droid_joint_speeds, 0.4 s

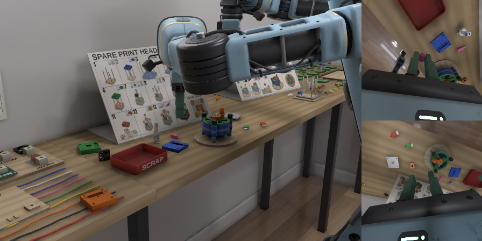R joints 110 30 -80 107 -85 100 64, 440 -105 246, 0 1 -100, -22 98 1, 31. L joints 94 33 -77 98 -102 96 -90, 498 155 132, 0 0 -100, 47 -88 0, 15. Torso joints 465. Base. Camera 79 1071 429, 39 -87 -30, -91 -41 0

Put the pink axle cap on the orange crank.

[-0.01, 0.35, 0.12, 0.19, 0.07, 0.10, -1.25, 0.72, 0.02, -0.67, -0.08, -0.13, -0.07, 0.05, 0.51, 1.00, 0.000, 0.000, 0.000, 0.000]
